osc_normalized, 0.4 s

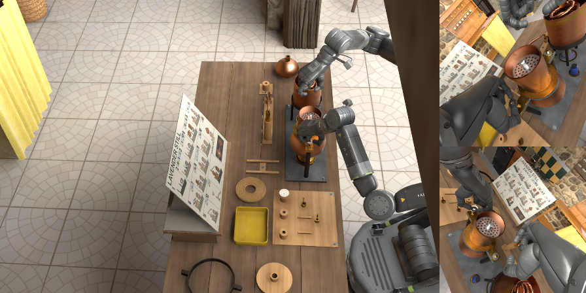R 448 -303 285, 0 0 -100, 94 34 0, 17, tips 17 24 106, 17 69 108, 7 43 74, -10 41 66, -21 39 60. L 478 -133 210, 0 1 -100, -77 64 0, 9, tips 17 -30 107, 18 -63 108, 7 -45 64, -10 -42 58, -22 -41 52. Base. Camera 830 1100 1636, -1 -66 -75, -99 8 -5

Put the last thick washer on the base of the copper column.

[0.000, 0.000, 0.000, 0.000, 0.000, 0.000, 0.65, 0.000, 0.000, 0.000, 0.000, 0.000, 0.000, 0.000, 0.000, 0.000, 0.000, 0.000, 0.000, 0.000, 0.000, 0.000, 0.004, 0.000, -0.033, 0.000, 0.000, 0.000, 1.00, 0.000, 0.000, 0.000, 0.000, 0.000, 0.000, 0.000, 0.000, 0.000, 0.000, 0.000, 0.000, 0.000, 0.000, 0.000, 0.000, 0.000, 0.000]
